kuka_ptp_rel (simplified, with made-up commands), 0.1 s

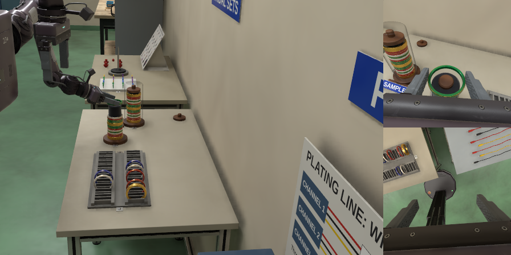R joints -15 147 60 118 -80 60 162, 348 -141 548, 0 0 -100, 0 -100 0, 110. L joints 40 104 -120 100 54 -18 -82, 312 646 190, 81 42 -41, 46 -89 -1, 68. Torso joints 921. Base. Camera 736 -1193 858, -4 92 -39, 100 6 5

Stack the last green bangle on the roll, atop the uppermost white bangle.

L: PTP_REL {A1 -0.28, A2 -1.95, A3 -0.91, A4 -1.68, A5 1.13, A6 -0.72, A7 0.57}
L: GRIP(60.1)
